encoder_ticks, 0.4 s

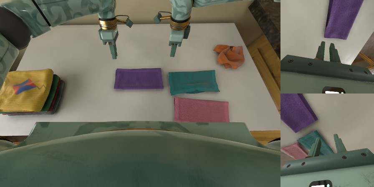R joints 113 25 -120 90 -104 88 -42, 520 -158 897, -5 -12 -99, 97 -24 -2, 40. L joints 91 22 -92 72 139 -118 -1, 508 128 878, -35 0 -94, -94 0 35, 15. Torso joints 283. Base. Head 0 69. Camera 145 0 1292, 36 0 -93, 0 -100 0
3329,2327,687,3068,869,3046,1566,40,3083,2293,998,2862,3632,711,2042,15,283,0,0,2048,2049,2830

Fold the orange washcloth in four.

3375,2378,630,3170,725,3022,1774,40,3083,2293,998,2862,3632,711,2042,15,283,0,0,2048,2049,2830
